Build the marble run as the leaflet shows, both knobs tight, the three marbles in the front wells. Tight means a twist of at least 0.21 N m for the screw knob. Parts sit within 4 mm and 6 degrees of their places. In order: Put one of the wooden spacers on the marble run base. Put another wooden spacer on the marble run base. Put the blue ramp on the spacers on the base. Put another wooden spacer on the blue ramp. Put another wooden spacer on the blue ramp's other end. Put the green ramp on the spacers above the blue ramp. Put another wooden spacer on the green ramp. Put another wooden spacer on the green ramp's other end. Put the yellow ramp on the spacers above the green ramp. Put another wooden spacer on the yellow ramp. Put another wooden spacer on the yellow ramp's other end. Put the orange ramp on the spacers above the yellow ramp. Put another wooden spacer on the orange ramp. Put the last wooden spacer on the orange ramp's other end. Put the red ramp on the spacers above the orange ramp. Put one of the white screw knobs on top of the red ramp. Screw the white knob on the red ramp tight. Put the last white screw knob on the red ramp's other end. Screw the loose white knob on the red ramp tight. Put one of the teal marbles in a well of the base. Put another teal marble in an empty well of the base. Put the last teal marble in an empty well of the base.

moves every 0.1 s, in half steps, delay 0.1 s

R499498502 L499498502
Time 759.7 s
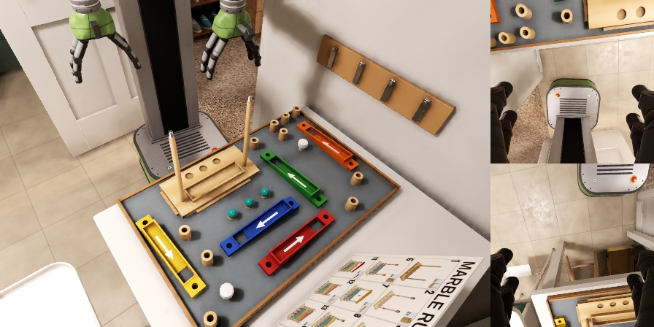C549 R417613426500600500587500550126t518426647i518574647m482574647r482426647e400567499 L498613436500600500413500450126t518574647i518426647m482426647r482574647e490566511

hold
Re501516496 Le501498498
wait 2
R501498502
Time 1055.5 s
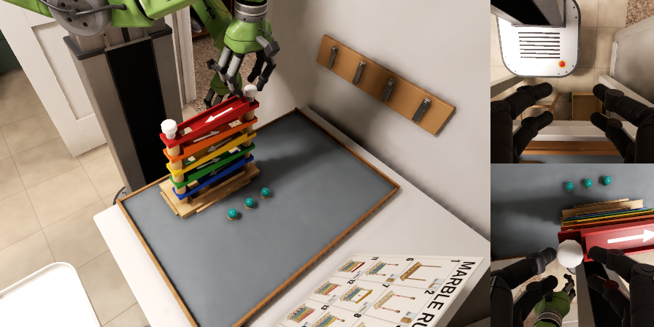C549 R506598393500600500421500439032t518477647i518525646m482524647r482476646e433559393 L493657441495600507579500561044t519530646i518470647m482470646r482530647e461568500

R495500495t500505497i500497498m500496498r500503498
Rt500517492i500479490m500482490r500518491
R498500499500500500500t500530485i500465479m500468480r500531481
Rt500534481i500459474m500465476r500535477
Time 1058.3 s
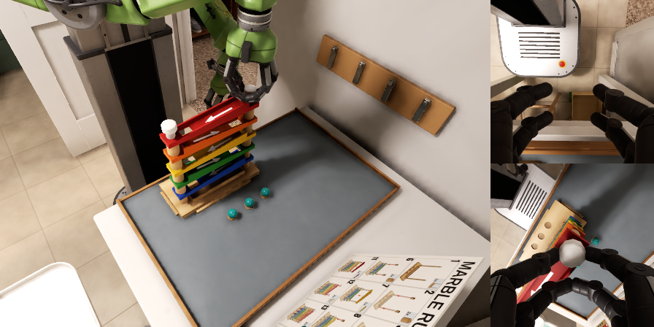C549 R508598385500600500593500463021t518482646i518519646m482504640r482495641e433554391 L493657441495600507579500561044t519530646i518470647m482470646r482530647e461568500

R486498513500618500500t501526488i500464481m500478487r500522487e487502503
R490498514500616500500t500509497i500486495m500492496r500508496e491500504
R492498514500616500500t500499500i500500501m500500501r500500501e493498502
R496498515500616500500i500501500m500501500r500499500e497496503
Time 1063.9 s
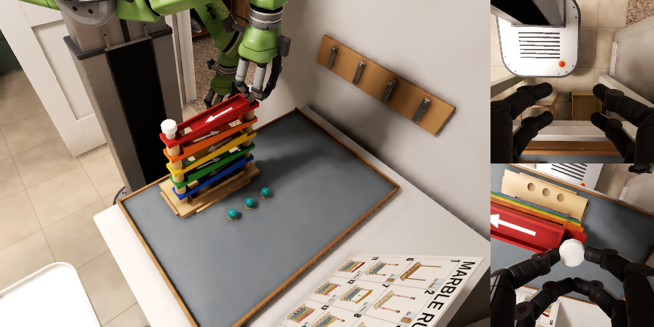C549 R513598386500600500562499578021t518482646i518519646m482505641r482496641e437552391 L493657441495600507579500561044t519530646i518470647m482470646r482530647e461568500

R479500492499618502500e488504499
R478500496500618500500e484504500
R478498498500614500500e483506501
R484498500500590500500e489510501 Le500500500
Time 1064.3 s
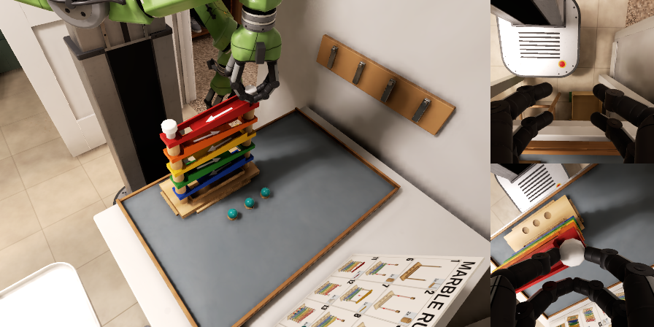C549 R509598385500600500600500501021t518482646i518519646m482505641r482496641e434553391 L493657441495600507579500561044t519530646i518470647m482470646r482530647e461568500

R487500501500564500500e492504500
R489500503499552502500i500456471m500471480e494500500
R491500504499550502500e494500500
R491500504502550501500e496500501
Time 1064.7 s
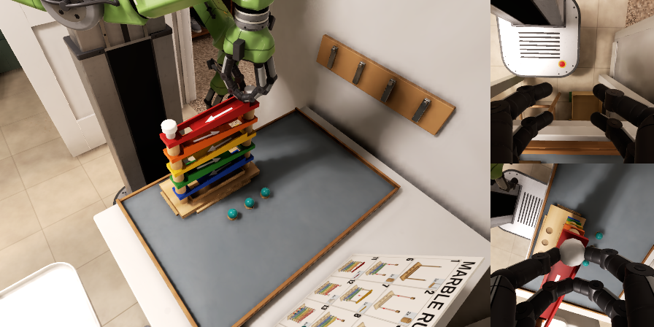C549 R507598385500600500586499448021t518482646i518519646m482505641r482496641e432554391 L493657441495600507579500561044t519530646i518470647m482470646r482530647e461568500

R491498504502550501500e492500500
R491498504500550500500e494502500
R493500504500550500500e494504500
R493500504500550500500e496502501
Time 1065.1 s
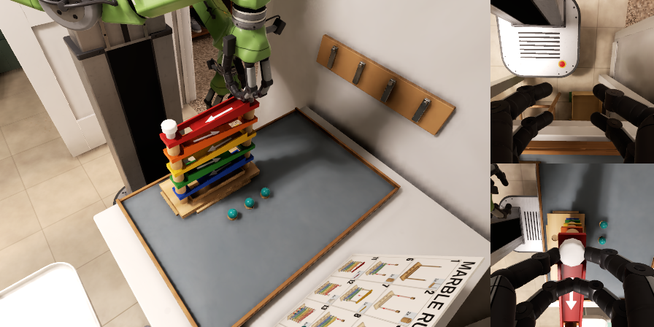C549 R506598386500600500560500420021t518482646i518519646m482505641r482496641e431555392 L493657441495600507579500561044t519530646i518470647m482470646r482530647e461568500

R493498504500550500500
R495498505500550500500e499504502 Le500498500
R495500505500550500500
R496500505500550500500
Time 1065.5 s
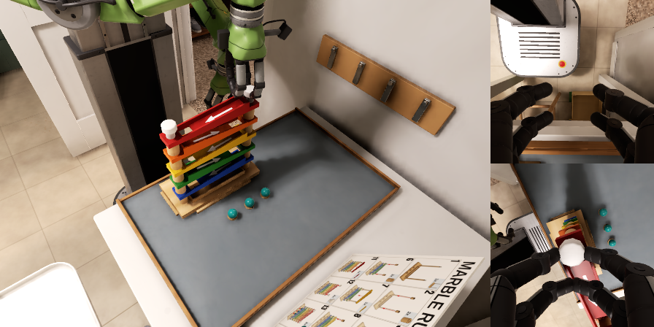C549 R505598388500600500527500404021t518482646i518519646m482505641r482496641e430555392 L493657441495600507579500561044t519530646i518470647m482470646r482530647e461568500

R496500505502550501500
R496500505502550501500e502502501 Le500498500
R496498505500550500500
R498500506500550500500
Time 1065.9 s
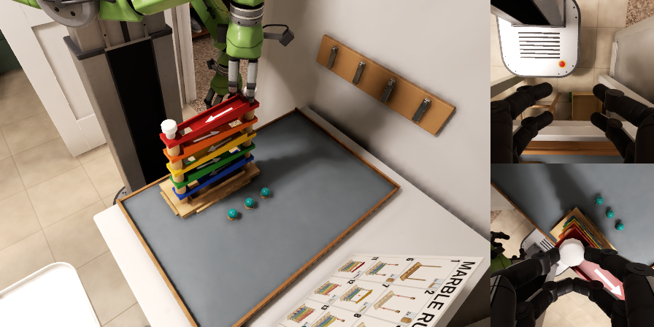C549 R505598390500600500490500401021t518482646i518518645m482505641r482496641e430554392 L493657442495600507579500561044t519530646i518470647m482470646r482530647e461568500

R498500506500548500500
R497500503500530500500
hold
hold
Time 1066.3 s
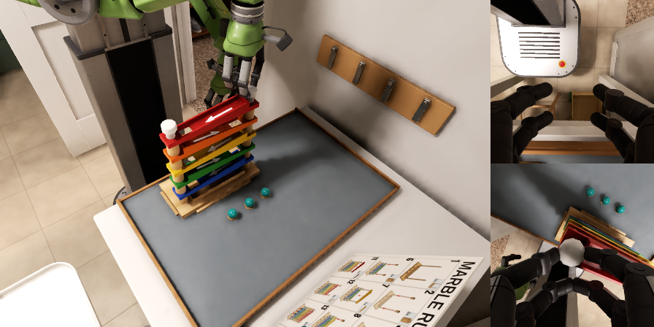C549 R505598391500600500459500409021t518482646i518518646m482505641r482496641e430553393 L493657441495600507579500561044t519530646i518470647m482470646r482530647e461568500

R496500499
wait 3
Rt500529486i499461477m500475484r500525484
Rt500513495i500482493m500489494r500511494
Rt500499500i500500501m500501500r500499500
Ri500501500m500502500r500498500
Rt500499500i500502500m500503500r500497500
Rt500499500i500502500
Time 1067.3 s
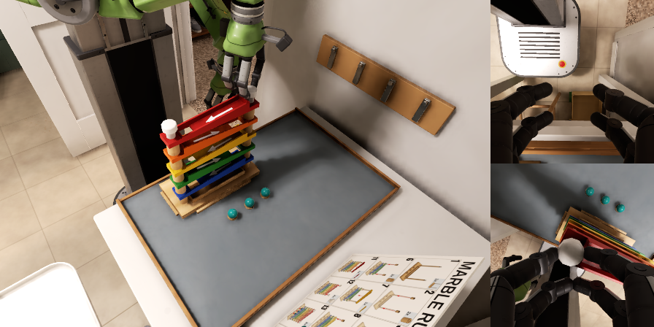C549 R505598391500600500459500409025t518479647i518520646m482507641r482493641e430553393 L493657441495600507579500561044t519530646i518470647m482470646r482530647e461568500

Rt500498499i500503500m500503500r500497500
Rm500502500
Ri500501500
Rm500506502r500494502
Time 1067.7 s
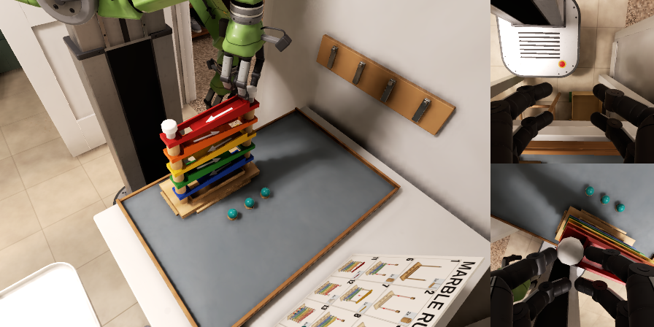C549 R505598391500600500459500409030t518476646i518523646m482510641r482490641e430553393 L493657441495600507579500561044t519530646i518470647m482470646r482530647e461568500

R501498498500498500500t500499501i500502500m500510504r500489504
R498498493500462500500t500497501i500504500m500513504r500486504e502514499 Le500498500
R496500486500414500500m500511503r500489503
R497500482500390500500r500493502
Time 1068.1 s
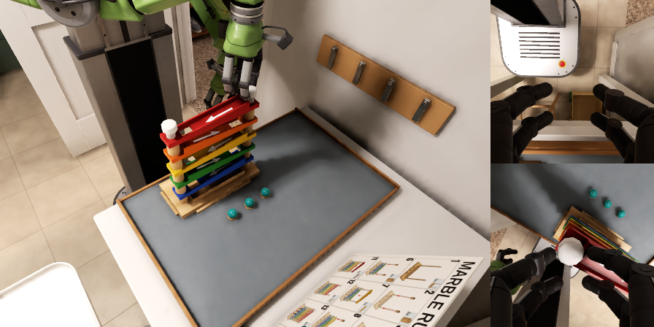C549 R505598390500600500478500402034t518474646i518525646m482521645r482479645e430554393 L493657441495600507579500561044t519530646i518470647m482470646r482530647e461567500

R501500482500386500500m500504501r500496501
R505500481500384500500
R509500484500382500500e514506496
R512500487500384500500m500501500r500499500e513498497
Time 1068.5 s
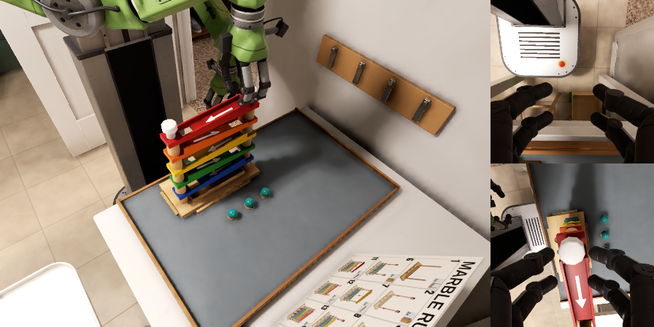C549 R505598386500600500560500420037t518473647i518526646m482526646r482474646e432558392 L493657441495600507579500561044t519530646i518470647m482470646r482530647e461567500

R513500491500384500500e513496497
R514500494500384500500e515494498
R516498496501384498500e517494499
R516498500501384498500e516496500
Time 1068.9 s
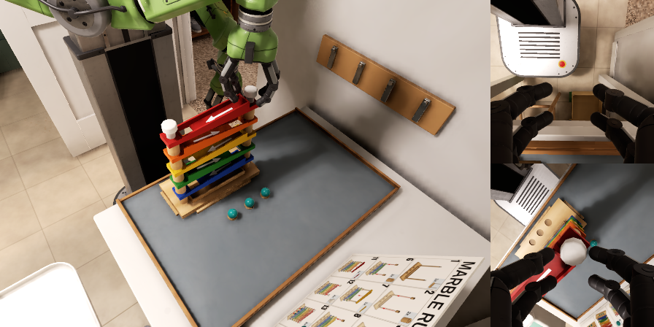C549 R509598384500600500600500494037t518473647i518526646m482526646r482473646e435557391 L493657441495600507579500561044t519530646i518470647m482470646r482530647e462567500

R515498506500382500500e516496502
R512500510500382500500e514496502
R511500511500384500500e510498503
R509500513501384498500e507500504
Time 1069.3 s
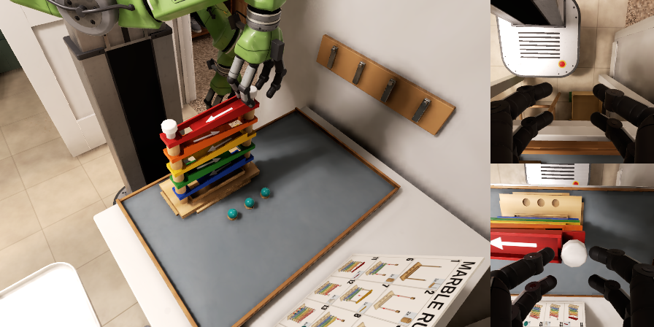C549 R512598386500600500568500573037t518473647i518526646m482527646r482473646e438556391 L493657441495600507579500561044t519530646i518470647m482470646r482530647e462567500

R506498516501384498500e505500505
R501498517500384500500e500502506
R497498518500384500500e498500506
R493500517501384498500e492500506
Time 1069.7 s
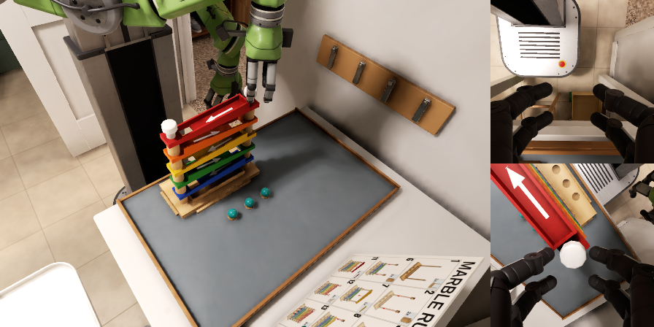C549 R513598389500600500489500599037t518473647i518526646m482527646r482473646e440556392 L493657441495600507579500561044t519530646i518470647m482470646r482530647e462567500

R489500516501384498500e490502506
R486500513500384500500e490504506
R485498510500384500500e487502503
R482500505500384500500e485502502
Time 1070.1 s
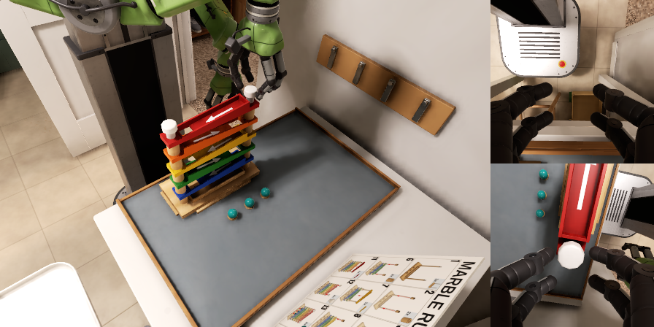C549 R511598393500600500417500555037t518473647i518526646m482527646r482473646e438557393 L493657441495600507579500561044t519530646i518470647m482470646r482530647e462567500

R481500503500384500500e483504501
R482500499500382500500e484506500
R483498495500382500500
R482500491500384500500
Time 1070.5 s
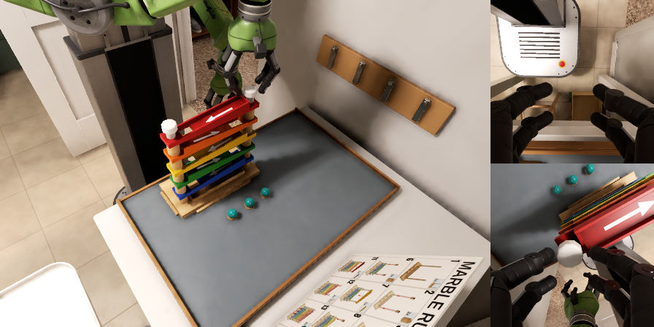C549 R508598393500600500404500471037t518473647i518526646m482527646r482473646e434557393 L493657441495600507579500561044t519530646i518470647m482470646r482530647e461567500

R484500489500388500500
R490500491500424500500
R497500495500468500500
R498500499
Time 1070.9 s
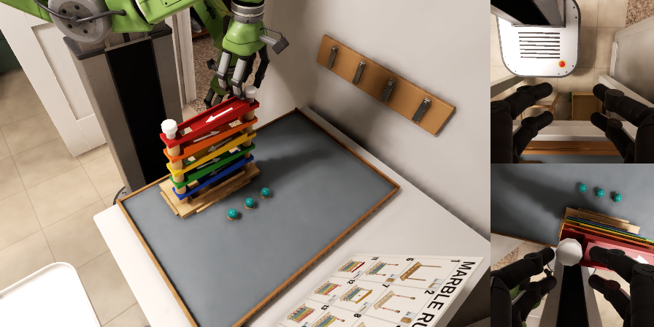C549 R505598391500600500442500418037t518473647i518526646m482527646r482473646e433561393 L493657441495600507579500561044t519530646i518470647m482470646r482530647e461567500

hold
Rt500502500i500499500m500499500r500501500
Rt500507500i500494500m500493500r500507500
R499498502t500512500i500489500m500489500r500511500
Rt500511500i500489500m500489500r500511500
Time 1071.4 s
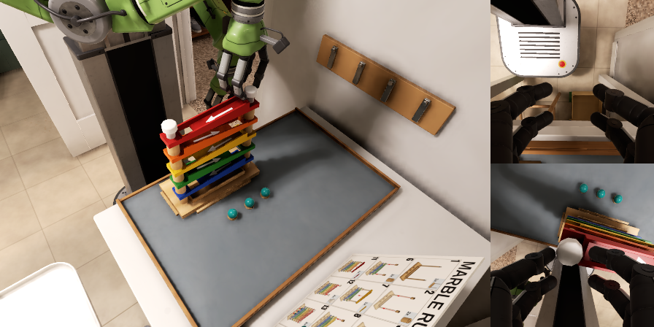C549 R505598392500600500443500418033t518476647i518525646m482525646r482475646e433561393 L493657441495600507579500561044t519530646i518470647m482470646r482530647e462567500

Rt500502499i500498499m500498499r500502499
Rt500512494i500483492m500485493r500515493
Rt500525486i500466481m500471482r500530482
Rt500532481i500458473m500463475r500537475
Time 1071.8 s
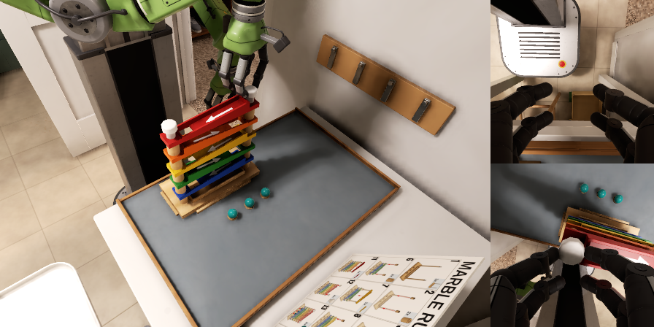C549 R505598392500600500443500418024t518480647i518519646m482515645r482485645e433561393 L493657441495600507579500561044t519530646i518470647m482470646r482530647e462567500

Ri500459474m500474482r500526482
R500498500500510500500t500534482i500456473m500472483r500528482
R501498502500530500500t500533482
R503498503501548498500
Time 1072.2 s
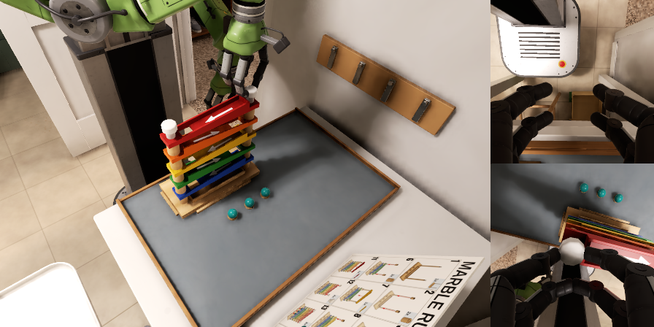C549 R506598392500600500441500419021t518482645i518519645m482505639r482495640e433561393 L493657441495600507579500561044t519530646i518470647m482470646r482530647e462567500

R503498503501554498500m500472481
R503498503500556500500
R505498504500556500500
R506498502500550500500
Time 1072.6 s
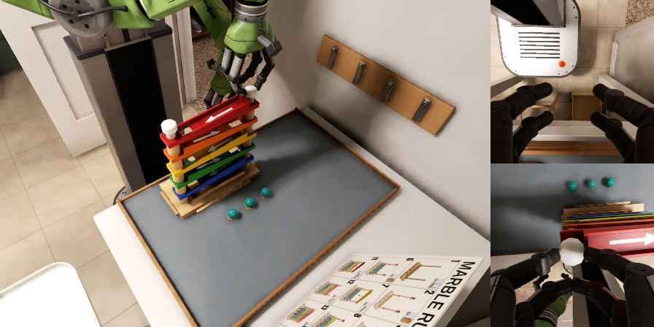C549 R507598393500600500415500447021t518482646i518518645m482505641r482495641e434559393 L493657441495600507579500561044t519530646i518470647m482470646r482530647e462567500

R502498501500536500500
R500498500501526498500
R500498500501520498500
R501498498500518500500
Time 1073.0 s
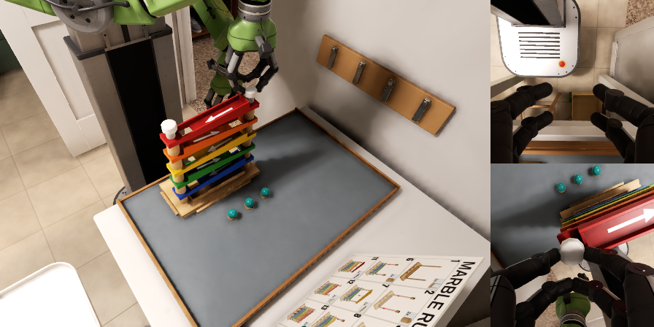C549 R508598394500600500404500473021t518482646i518518645m482505641r482495641e434557393 L493657441495600507579500561044t519530646i518470647m482470646r482530647e462567500

R499498498500518500500
R501498498500526500500
R502498499500540500500
R504498499500544500500
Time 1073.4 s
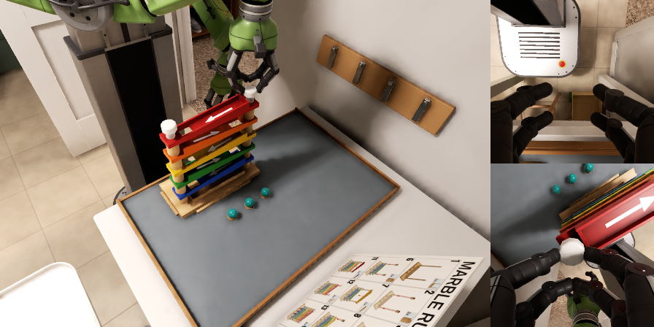C549 R509598394500600500401500488021t518482646i518518645m482505641r482495641e435556393 L493657441495600507579500561044t519530646i518470647m482470646r482530647e462567500

R502498499500536500500
R501500498500526500500
R499498498500520500500
R499498498500518500500
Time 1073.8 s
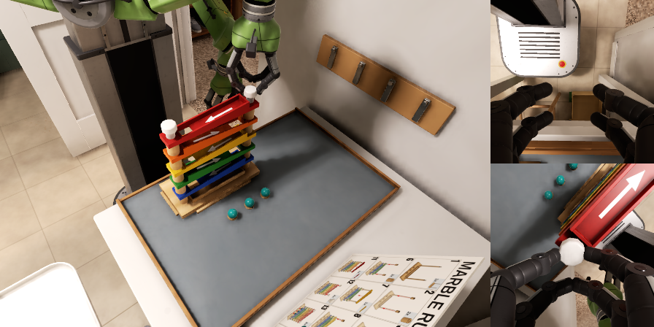C549 R510598394500600500401500515021t517482646i518518645m482505641r482495641e435554393 L493657441495600507579500561044t519530646i518470647m482470646r482530647e462567500

R499500498501518498500
R498500499501518498500
R499498498500518500500
R499498498500520500500
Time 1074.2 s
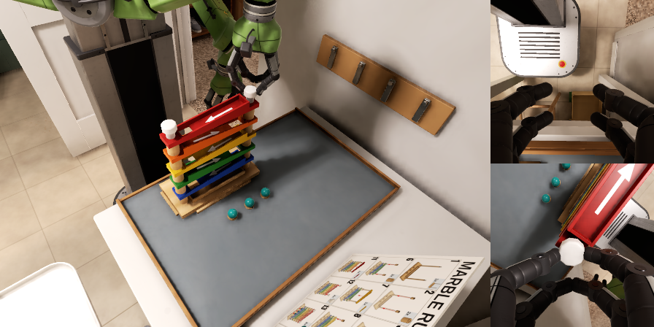C549 R511598394500600501404500528021t517482646i518518645m482505641r482495641e435553393 L493657441495600507579500561044t519530646i518470647m482470646r482530647e462567500

R499500498498520499500i499456472
R499500498500518500500
R499498498500518500500e502504499
R499498498500524500500
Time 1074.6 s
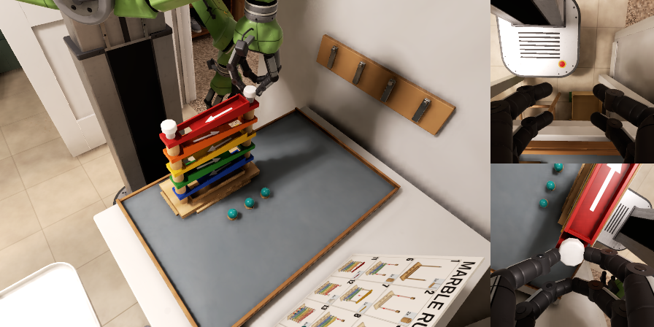C549 R511598394500600500409500541021t517482646i518518645m482505641r482495641e436552393 L493657441495600507579500561044t519530646i518470647m482470646r482530647e462567500

R501498496500538500500e506504500 Le500500500
R502500494500546500500i499456472
R501500496500536500500i499456472
R499498496500524500500i499456472
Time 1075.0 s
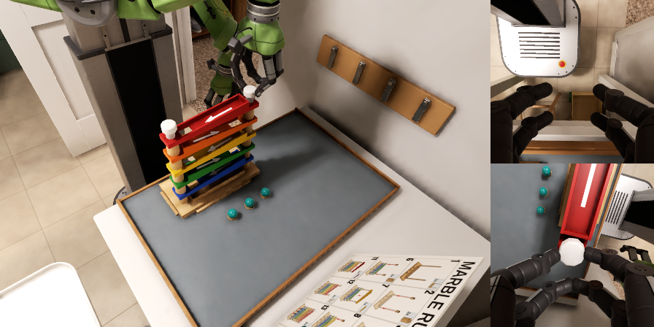C549 R512598393500600500422500563021t517482646i518518645m482505641r482495641e437553393 L493657441495600507579500561044t519530646i518470647m482470646r482530647e461568500

R497498497500520500500i498456472
R497498497500520500500t501533483i498456472
R499500498500518500500i498456472
R499500496500518500500i498456472e502506499 Le500498500
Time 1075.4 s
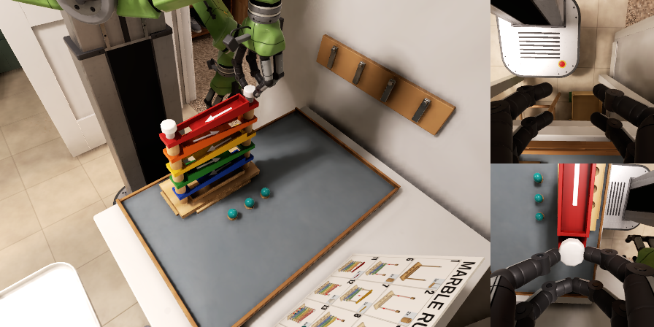C549 R513598392500600500433500575021t517482646i518518645m482505641r482495641e437552393 L493657441495600507579500561044t519530646i518470647m482470646r482530647e461568500

R497498495500520500500t501533482i498456472
R497498497500520500500i498456472
R497500497500518500500i498456472
R497498495500518500500i498456472
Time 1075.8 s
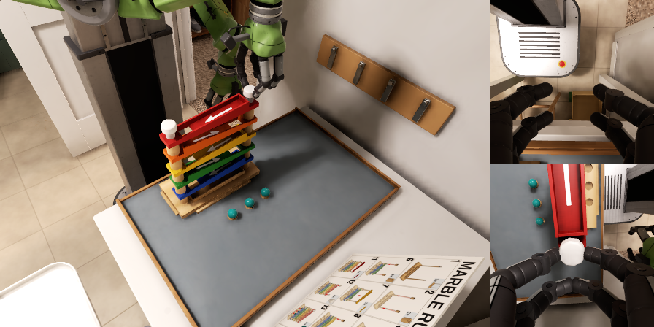C549 R513598392500600500444500583021t518482646i518518645m482505641r482495641e438552393 L493657441495600507579500561044t519530646i518470647m482470646r482530647e462567500

R497498495500520500500i498456472
R497498497500520500500i498456472
R497498497500518500500i498456472
R497498497500518500500i498456472e502504499 Le500498500
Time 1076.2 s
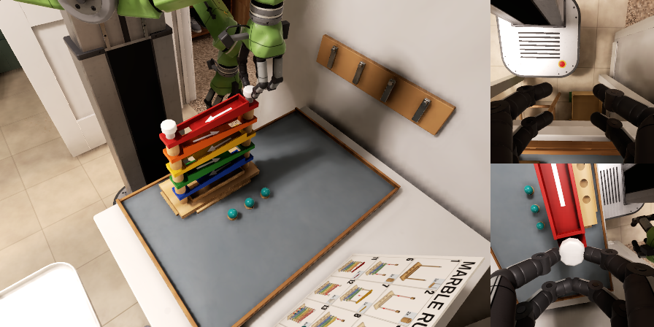C549 R513598391500600500457500590021t518482646i518518645m482505641r482495641e438551393 L493657441495600507579500561044t519530646i518470647m482470646r482530647e462567500

R497498497500518500500i498456472
R497498497500518500500i498456472
R497498497500520500500i498456472e502504499 Le500498500
R497498495500526500500i498456472
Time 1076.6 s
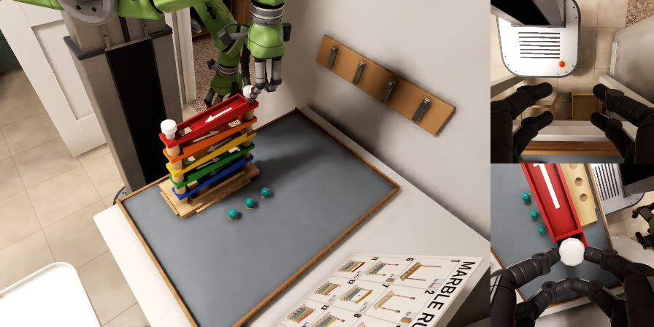C549 R514598391500600500469500595021t518482646i518518645m482505641r482495641e438552393 L493657441495600507579500561044t519530646i518470647m482470646r482530647e462567500

R498498493500538500500i498456472
R496498493500550500500i498456472
R496498491500556500500i498456472e501502498 Le500498500
R496498491500550500500i498456472e501504498
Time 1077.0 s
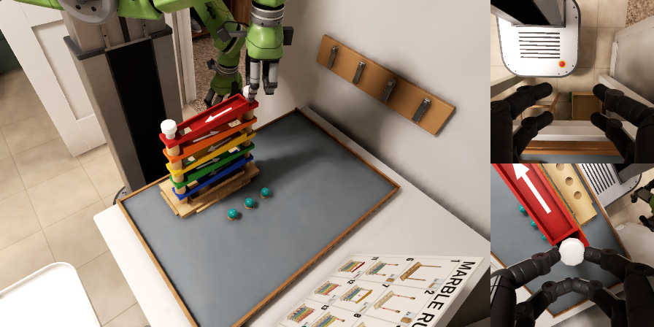C549 R514598390500600500496500600021t518482646i518518645m482505641r482495641e438551392 L493657441495600507579500561044t519530646i518470647m482470646r482530647e462567500

R495498495500536500500i498456472e501500498
R495498496500524500500i498456472
R495498496500520500500i497456472
R495498496500520500500i497456472
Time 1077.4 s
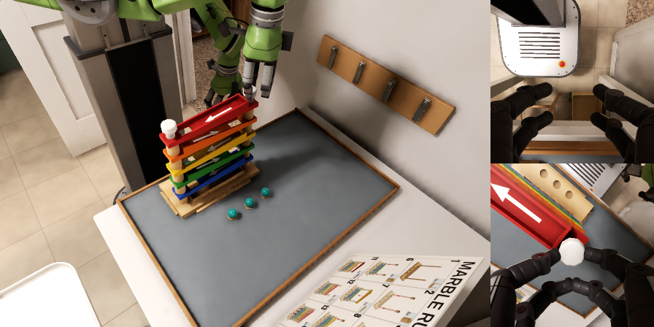C549 R514598388500600500524500597021t518482646i518519645m482505641r482495641e438552392 L493657441495600507579500561044t519530646i518470647m482470646r482530647e462567500

R497498497500518500500i497456472
R495498496500524500500i497456472
R493498494500538500500i497456472
R493498494500544500500i497456472
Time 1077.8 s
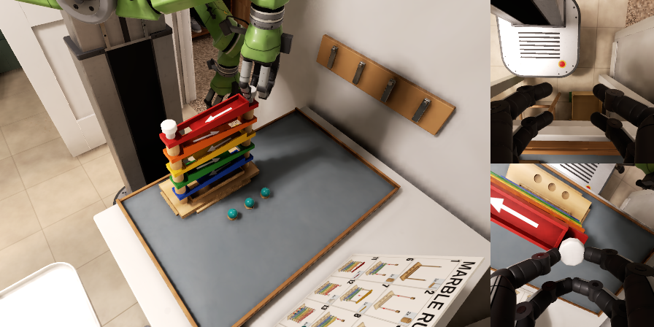C549 R513598388500600500539500592021t518482646i518519645m482505641r482495641e438551392 L493657441495600507579500561044t519530646i518470647m482470646r482530647e462567500

R493498496500536500500i497456472
R495498496500524500500i497456472
R495498496500520500500i497456472
R494496498500518500500i497456472
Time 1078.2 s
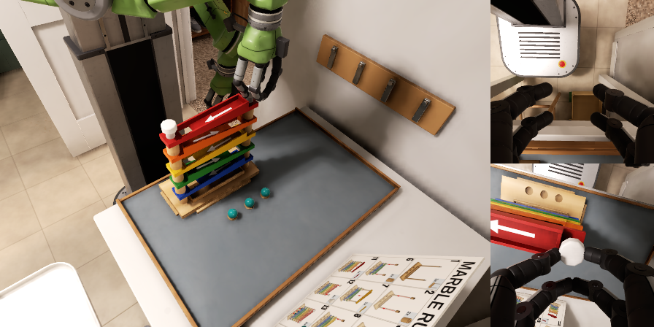C549 R513598387500600500561500579021t518482646i518519645m482505641r482495641e437550391 L493657441495600507579500561044t519530646i518470647m482470646r482530647e462567500

R494498498500518500500i497456472
R495498496500524500500i497456471
R493498496502540501500i497456472
R491498495502552501500i497456472e496490499 Le499508504
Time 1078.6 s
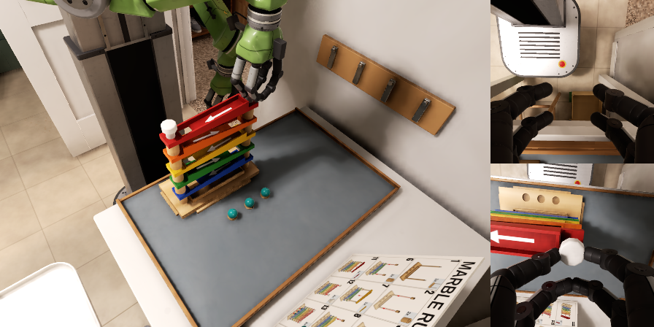C549 R512598386500600500573500569021t517482646i518519645m482505641r482495641e436549391 L493657441495600507579500561044t519530646i518470647m482470646r482530647e462567500

R489498495500556500500t502532482i497456471
R499498502500486500500i497456471
Ri497456472
Ri497456472
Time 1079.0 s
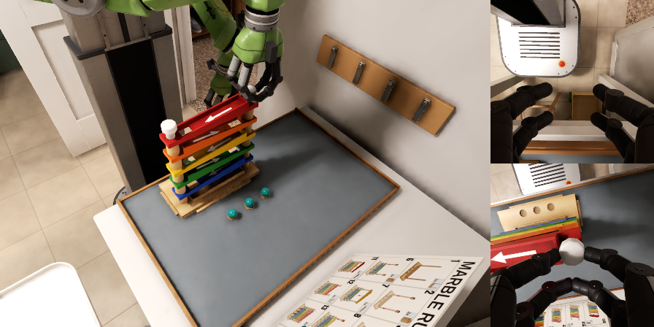C549 R512598386500600500584500553021t518482646i518519645m482505641r482495641e436549391 L493657441495600507579500561044t519530646i518470647m482470646r482530647e461568500

Ri497456472
Ri497456472
R496500501500506500500i497456472
R494500498500526500500i497456472
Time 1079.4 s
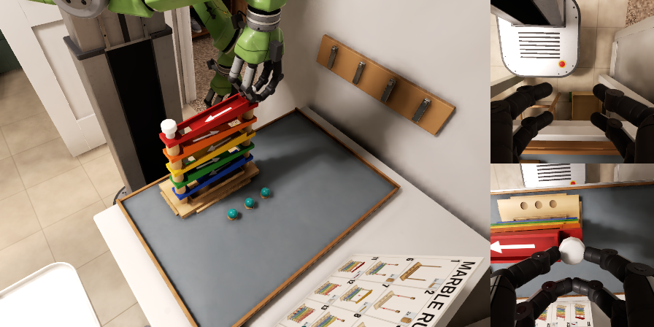C549 R512598386500600500581500559021t520482646i518518645m482505641r482495641e436549391 L493657441495600507579500561044t519530646i518470647m482470646r482530647e461568500

R490498497500544500500i497456472e494508500 Le501500498
R490498497500552500500i497456471e494516500
R490500497500552500500i497456471e496520501 Le500494500
R498500499500500500500i497456472e500500500 Le501496498
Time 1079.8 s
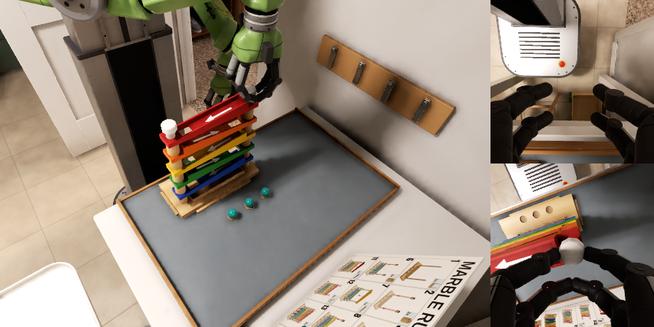C549 R511598385500600500595500531021t518482646i518518645m482505641r482495641e435550391 L493657441495600507579500561044t519530646i518470647m482470646r482530647e461568500

Ri497456471
R499498502t500532483i497456471
Ri497456471
Ri497456471
Ri498456472
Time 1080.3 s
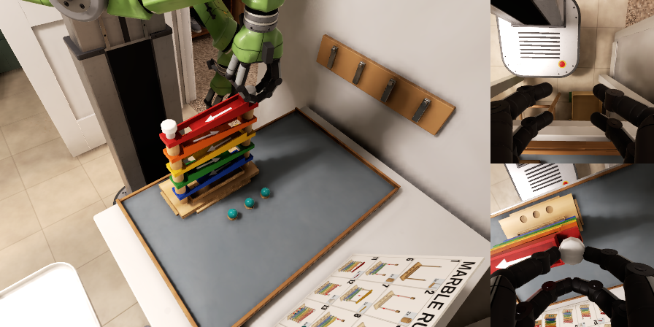C549 R511598385500600500594500535021t519482646i518518645m482505641r482495641e435550391 L493657441495600507579500561044t519530646i518470647m482470646r482530647e462567500

R496498501500514500500i498456471
R492498500500536500500i498456471e496508501
R490498499500550500500i498456471e494518500 Le499504502
R488498499500556500500i498456471e494518500 Le500498500
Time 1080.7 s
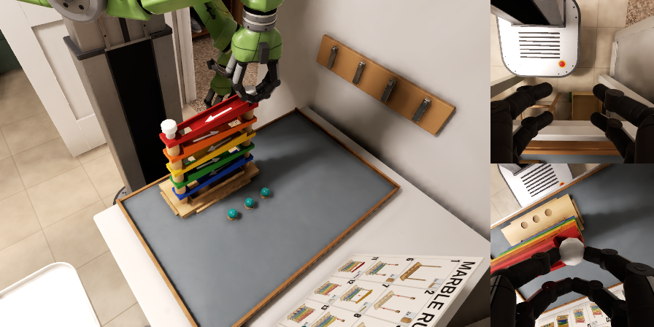C549 R510598385500600500598500519021t518482646i518518645m482505641r482495641e435551391 L493657441495600507579500561044t519530646i518470647m482470646r482530647e461568500

R502500501500480500500i498456471e502490501 L498500501e501498498
Ri498456471
Ri498456471
Ri498456471
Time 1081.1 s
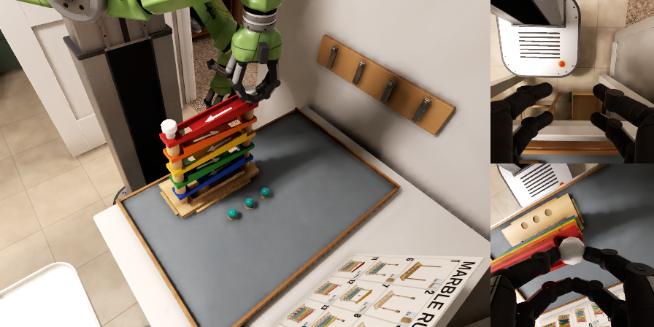C549 R510598385500600500598500522021t519482646i518518645m482505641r482495641e435551391 L493657441495600507579500561044t519530646i518470647m482470646r482530647e461568500

Ri498456471
R495500503500510500500i498456471
R491500502500532500500i498456471e496510501 Le500498500
R489500501500546500500i498456471e496516501
R489500501500552500500i498456471e496516501 Le499500502
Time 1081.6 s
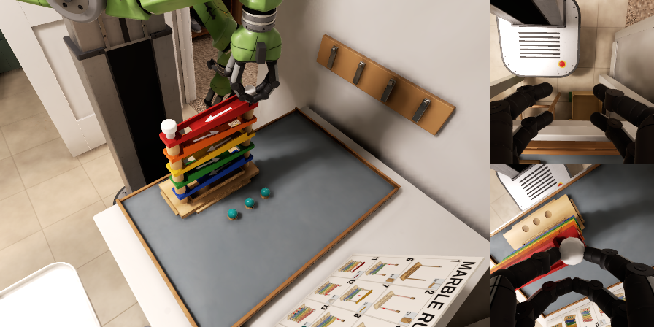C549 R510598385500600500599500511021t519482646i518518645m482505641r482495641e434551391 L493657441495600507579500561044t519530646i518470647m482470646r482530647e462568500

R498500499500496500500i498456471e500500500
R504500501i498456472
Ri498456472
Ri498456472
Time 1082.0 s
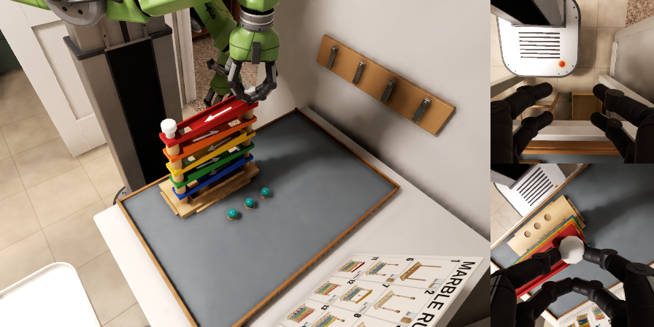C549 R509598384500600500600500504020t518482646i518518645m482505641r482495641e434552391 L493657441495600507579500561044t519530646i518470647m482470646r482530647e462567500

Ri498456472
Rt500528486i498461477m500476484r500525484
Rt500512495i499482493m500489494r500511494
Rt500499500i500500501m500500501r500500501
Rt500499500i500501500m500501500r500499500
Rt500499500i500501500m500501500r500499500
Rt500499499i500501499m500501499r500499499
Rt500496500i500503500m500504500r500496500
